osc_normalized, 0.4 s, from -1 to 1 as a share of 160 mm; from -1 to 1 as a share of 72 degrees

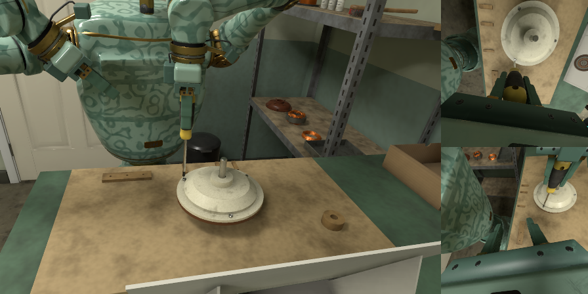R 350 -140 254, -11 69 -71, 99 16 0, 50. L 459 -1 217, 0 1 -100, 94 -34 -1, 33. Base. Camera 997 -196 471, -77 41 -48, 42 90 9

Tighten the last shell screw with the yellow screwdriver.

[0.000, 0.000, 0.000, 0.000, 0.000, 0.000, 0.08, 0.001, 0.000, 0.002, -0.001, -0.007, 0.678, 0.58, 0.000, 0.000, 0.000]
